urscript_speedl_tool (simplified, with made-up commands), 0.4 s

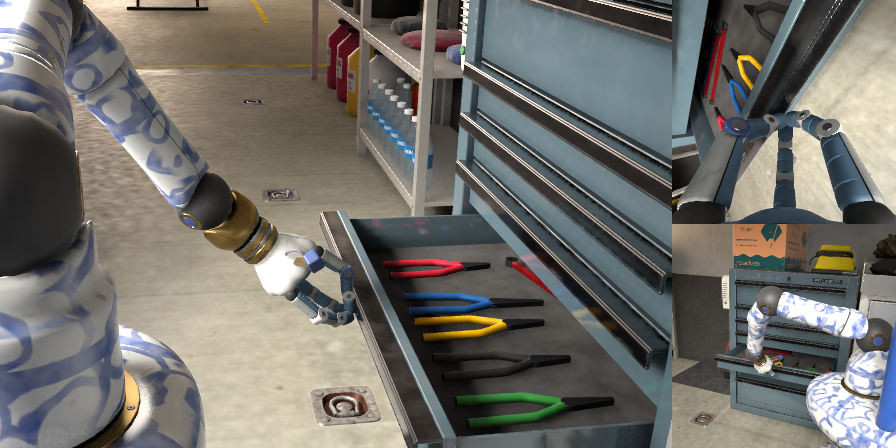R 26 521 1008, 74 66 12, -65 75 -11, 0, tips 0 -5 143, 6 6 146, -6 6 146. Camera 574, 1 36 93, 100 -2 0

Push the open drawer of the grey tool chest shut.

speedl(in_tool([0.000, -0.159, 0.181, 0.00, 0.00, 0.00]), a=5)
rq_move(224)
set_thumb([0.000, 0.015, -0.013])
set_index([-0.021, -0.010, -0.023])
set_middle([0.022, -0.013, -0.023])
